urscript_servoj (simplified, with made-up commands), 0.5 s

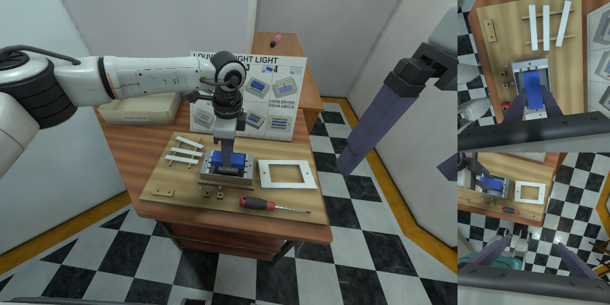R joints 143 53 -106 121 -49 98 -113, 305 -213 1113, 0 0 -100, 0 -100 0, 128. L joints 94 14 -97 80 -85 84 -29, 495 29 890, 0 0 -100, 100 -8 0, 39. Torso joints 332. Base. Head 4 48. Camera 149 5 1299, 67 4 -74, 6 -100 0
right: servoj([2.5034, 0.9264, -1.8424, 2.1123, -0.8541, 1.7156, -1.9795])
right: rq_move(0)
left: servoj([1.6390, 0.2387, -1.6943, 1.3972, -1.4846, 1.4728, -0.4978])
left: rq_move(178)
set_torso([0.332])
set_base([0.000, 0.000, 0.0000])
set_head([0.0636, 0.8394])

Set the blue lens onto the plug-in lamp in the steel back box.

left: servoj([1.5781, 0.2333, -1.7289, 1.3894, -1.5347, 1.4137, -0.4951])
left: rq_move(186)
set_base([0.000, 0.000, 0.0001])
